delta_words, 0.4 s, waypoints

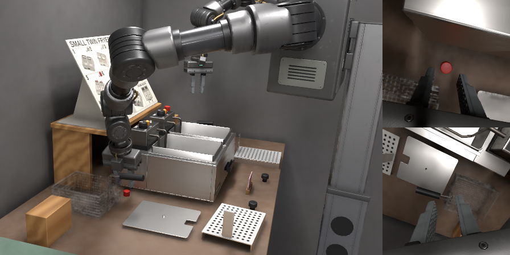R 43 325 1617, 1 100 1, -93 1 -38, 29. L -177 544 1169, 7 96 27, 96 0 -27, 34. Base. Camera 1378, 2 29 96, 100 -6 0

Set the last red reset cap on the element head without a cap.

R right 0 L right 2 down 33 away 11 tipaway 0 B500500500
